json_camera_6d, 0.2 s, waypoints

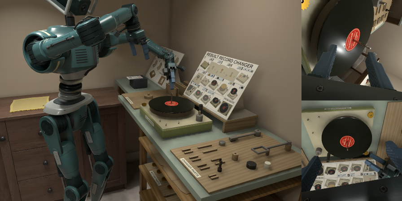R -50 -222 1220, 22 85 47, -54 -29 79, 110. L 127 -94 1452, 5 83 -56, 6 -56 -83, 50. Base. Camera 583, 1 -94 -35
{"right": {"position": [-0.050, -0.222, 1.220], "rotation": [-0.813, 0.428, -0.395, -0.539, -0.294, 0.789], "gripper": 0.110}, "left": {"position": [0.127, -0.094, 1.452], "rotation": [0.997, -0.015, 0.077, 0.055, -0.558, -0.828], "gripper": 0.050}, "base": [0.000, 0.000, 0.000]}

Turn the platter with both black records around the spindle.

{"right": {"position": [-0.050, -0.222, 1.220], "rotation": [-0.812, 0.429, -0.395, -0.539, -0.294, 0.789], "gripper": 0.110}, "left": {"position": [0.128, -0.092, 1.425], "rotation": [0.996, -0.015, 0.086, 0.077, -0.317, -0.945], "gripper": 0.050}, "base": [0.000, 0.000, 0.000]}
